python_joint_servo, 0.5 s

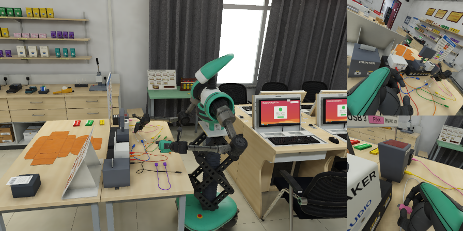R joints 26 12 -16 82 -25 -86 109, 584 -310 29, 44 0 -90, 1 -100 0, 3, tips 19 34 108, 18 57 109, 6 45 62, -10 43 56, -22 42 50. L joints -19 56 23 107 124 -61 3, 399 286 216, -14 -90 -41, -99 15 2, 12, tips 17 -28 106, 18 -66 108, 7 -44 74, -10 -40 66, -21 -39 59. Torso joints 300. Base. Camera 593 1699 934, -16 -92 -35, -99 16 3
right.servo_j([0.452, 0.215, -0.275, 1.440, -0.433, -1.503, 1.906])
right.gripper.move(0.003)
right.move_thumb(0.019, 0.034, 0.108)
right.move_index(0.018, 0.057, 0.109)
right.move_middle(0.006, 0.045, 0.062)
right.move_ring(-0.010, 0.043, 0.056)
right.move_little(-0.022, 0.042, 0.050)
left.servo_j([-0.335, 0.978, 0.403, 1.870, 2.158, -1.071, 0.058])
left.gripper.move(0.012)
left.move_thumb(0.017, -0.028, 0.106)
left.move_index(0.018, -0.066, 0.108)
left.move_middle(0.007, -0.044, 0.074)
left.move_ring(-0.010, -0.040, 0.066)
left.move_little(-0.021, -0.039, 0.059)
torso.move(0.300)
base.move(0.000, 0.000, 0.000)

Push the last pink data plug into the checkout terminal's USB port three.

right.servo_j([0.453, 0.211, -0.276, 1.423, -0.436, -1.488, 1.915])
right.gripper.move(0.000)
right.move_thumb(0.021, 0.049, 0.098)
right.move_index(0.022, 0.041, 0.098)
right.move_middle(0.006, 0.046, 0.060)
right.move_ring(-0.010, 0.044, 0.054)
right.move_little(-0.022, 0.043, 0.049)
left.gripper.move(0.011)
left.move_index(0.017, -0.067, 0.108)
left.move_middle(0.007, -0.043, 0.074)
